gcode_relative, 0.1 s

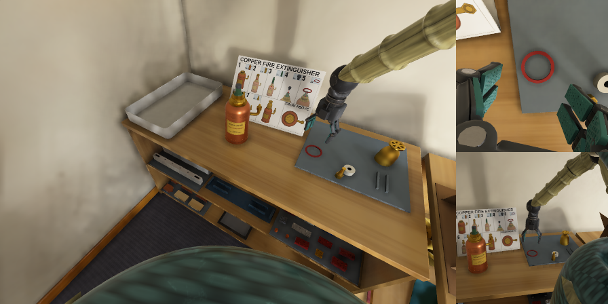R 781 -238 122, 0 1 -100, -64 -77 0, 88. Camera 127 15 657, 66 13 -74, 20 -98 0

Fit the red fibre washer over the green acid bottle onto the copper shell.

G91 G1 X-0.5 Y-3.7 Z-18.8 A0.0 B0.0 C0.0 S89.1
